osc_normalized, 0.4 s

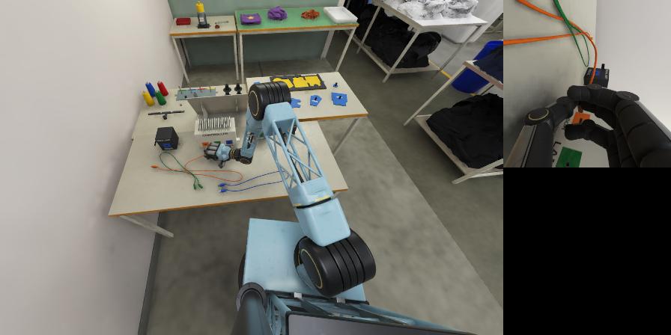R 634 563 70, 16 96 -22, 2 22 98, 2, tips 0 -26 180, 30 -18 147, 0 -1 168, -30 -22 139. Base. Camera 9 210 931, 53 5 -85, 9 -100 0

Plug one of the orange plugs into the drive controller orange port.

[0.203, 0.052, -0.028, 0.007, -0.013, -0.015, 1.00, 0.000, 0.000, 0.000, 0.000, 0.000, 0.000, 0.000, 0.000, 0.000, 0.000, 0.000, 0.000, 0.000, 0.000, 0.000]
